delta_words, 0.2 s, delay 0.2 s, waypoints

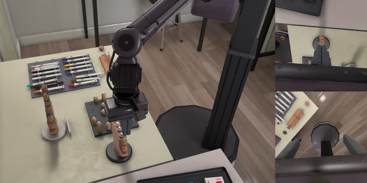R -33 483 1325, 0 100 0, 37 0 93, 110. L -13 664 587, 1 100 0, -95 1 -32, 0. Base. Camera 1626, 2 66 75, 100 -3 0

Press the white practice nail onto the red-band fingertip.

R down 1 tipaway 0 L left 2 down 16 tipaway 0 close 1 B500500500
